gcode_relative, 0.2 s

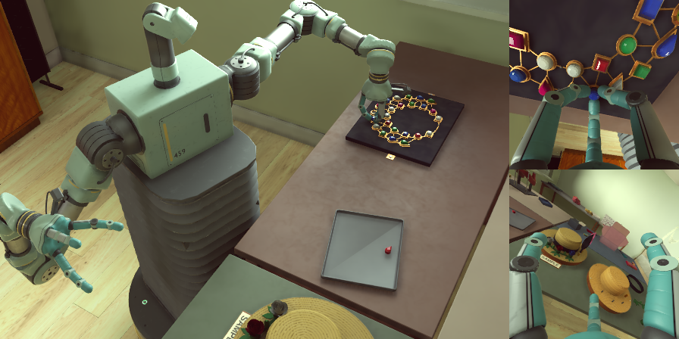R 314 -383 293, 90 43 -7, 43 -90 5, 142, tips 0 -82 147, 71 41 147, -71 41 147. L 178 635 34, 0 0 -100, 91 -41 0, 14, tips 0 15 146, 13 -7 146, -13 -7 146. Base. Camera 1154 -557 1222, -60 43 -68, 62 78 -6

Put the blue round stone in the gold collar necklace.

T2 G91 G1 X0.0 Y0.0 Z1.0 A0.0 B0.0 C0.0 S18.3
T2 M100 (thumb) 0.0 2.8 -0.1
T2 M100 (index) 3.5 -1.3 0.1
T2 M100 (middle) -4.3 -1.2 0.1
